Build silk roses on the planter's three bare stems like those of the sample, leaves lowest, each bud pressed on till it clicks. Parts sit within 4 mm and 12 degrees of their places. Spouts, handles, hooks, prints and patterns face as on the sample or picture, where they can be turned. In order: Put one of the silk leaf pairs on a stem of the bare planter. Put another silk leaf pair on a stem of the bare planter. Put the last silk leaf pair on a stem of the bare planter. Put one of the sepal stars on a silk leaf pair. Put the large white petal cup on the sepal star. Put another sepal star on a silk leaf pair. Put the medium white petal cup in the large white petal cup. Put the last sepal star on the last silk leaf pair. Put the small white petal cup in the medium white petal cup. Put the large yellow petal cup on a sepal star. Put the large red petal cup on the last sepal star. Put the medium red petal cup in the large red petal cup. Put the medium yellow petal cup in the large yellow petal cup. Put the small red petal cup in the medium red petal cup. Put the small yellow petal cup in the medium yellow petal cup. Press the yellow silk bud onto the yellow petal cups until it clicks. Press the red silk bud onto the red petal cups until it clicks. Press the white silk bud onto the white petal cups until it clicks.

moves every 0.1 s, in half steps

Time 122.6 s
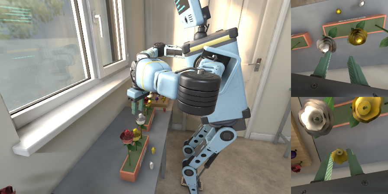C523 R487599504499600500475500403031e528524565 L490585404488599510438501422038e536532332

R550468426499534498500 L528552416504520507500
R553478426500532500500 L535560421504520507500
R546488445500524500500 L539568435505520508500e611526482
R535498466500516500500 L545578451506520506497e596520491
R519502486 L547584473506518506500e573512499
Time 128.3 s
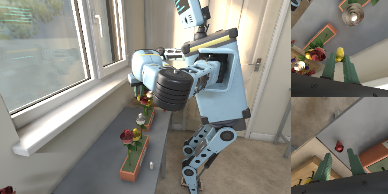C523 R536631514487598511437500422035e532536572 L490573434488595528408500461017e515532345

L523500601499482498500
L520508599503480501500e425490592
L521514598506482501500e436490594
L522518595507486503500
L524526591507492503500
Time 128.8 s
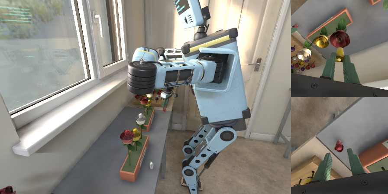C523 R536631514486598511437500422035e532536572 L496575461483595527415499447017e495530371

L526540590506496501500
L521548582
L514558567
L507554545
L503540527
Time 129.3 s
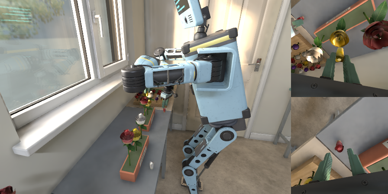C523 R536631514487598511437500422035e532536572 L501588481482594528416500446017e488539392

L500520512
L500508504e499498506
hold
hold
hold
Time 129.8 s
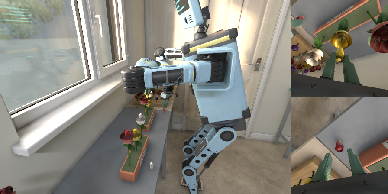C523 R536631514487598511437500422035e532536572 L501591483482594529416500445017e488539394

R500520500e505528504 L499522498
R500536500e510550512 L500544500
R501534502e510542508 L498542501
R500520500 L498526501
R500512500 L500518500
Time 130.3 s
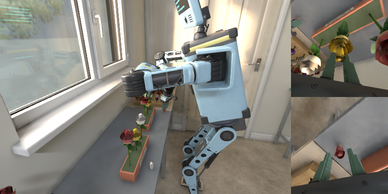C523 R536637515487598511437500422035e533544574 L501599483482594529416500446017e488544394

L502520499
R500502500 L500518500
L500516500
L500520500500498500500
L500526500
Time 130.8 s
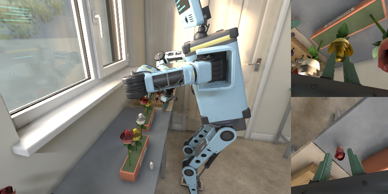C523 R536638514486598511437500422035e533545573 L501601483480594529416500445017e489546394

hold
hold
hold
hold
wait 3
R497498502
